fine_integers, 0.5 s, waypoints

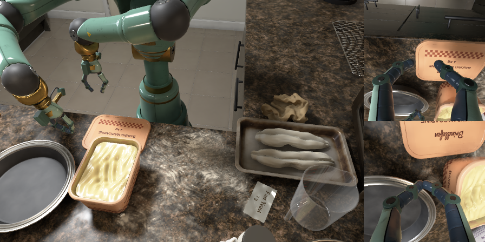R 449 -110 100, -5 26 -97, 1 97 26, 0, tips 0 -5 97, 0 2 97. L 287 -103 98, 16 0 -99, 1 100 0, 22, tips 0 17 97, 0 -16 97. Camera 824 256 612, -66 -13 -74, -17 98 -2
44922,-10987,10025,2,-30653,-4010,0,0,-521,9674,0,210,9726,28681,-10323,9814,85,29792,44,2180,0,1652,9667,0,-1618,9664

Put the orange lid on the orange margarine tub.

44943,-9901,6404,10,-30654,-3988,24,0,-68,9505,0,-506,9380,28712,-9243,6271,87,29797,49,2132,0,1649,9669,0,-1594,9682
